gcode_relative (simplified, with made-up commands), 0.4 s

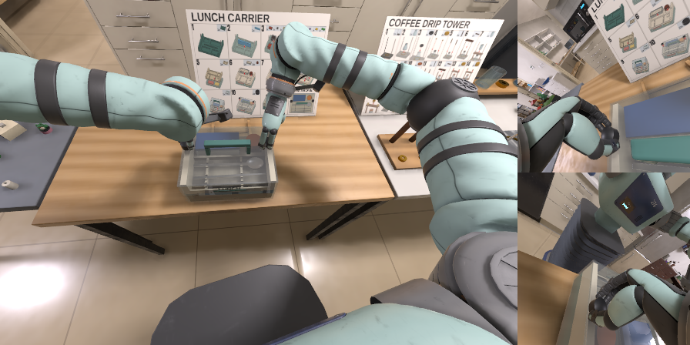R 472 -164 125, 0 0 -100, -76 64 0, 18, tips 13 23 104, 18 53 105, 3 54 105. L 519 41 126, 0 0 -100, -92 -39 0, 20, tips 13 -21 104, 17 -53 105, 3 -54 105. Base. Camera 182 -24 509, 47 -19 -86, -28 -96 6

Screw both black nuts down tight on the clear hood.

T1 G91 G1 X-0.3 Y1.4 Z-0.2 A-0.1 B-0.2 C-35.3 S3.4
T2 G91 G1 X-1.9 Y-1.1 Z-0.8 A-0.3 B0.3 C-33.8 S4.1
T2 M100 (thumb) 0.0 -4.8 -1.9
T2 M100 (index) 0.3 3.2 -0.8
T2 M100 (middle) -0.3 1.4 -1.0
